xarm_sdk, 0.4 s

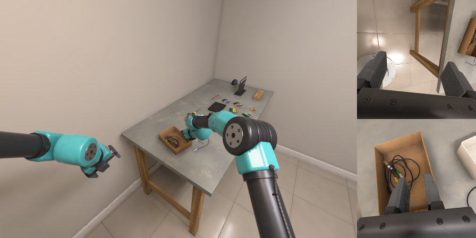R 789 151 103, 53 59 -61, 72 -69 -4, 28. L 370 391 240, 45 13 -88, 79 -52 33, 94. Camera 56 20 719, 80 19 -56, 23 -97 0
right.set_servo_cartesian([789.4, 150.6, 102.6, -176.4, -52.5, 43.2])
right.set_gripper_position(253)
left.set_servo_cartesian([370.0, 390.7, 239.8, 159.7, -19.6, 64.0])
left.set_gripper_position(850)

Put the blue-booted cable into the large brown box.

right.set_servo_cartesian([796.5, 87.8, 96.1, -176.3, -54.9, 27.6])
left.set_servo_cartesian([369.9, 390.9, 239.8, 159.7, -19.6, 64.0])
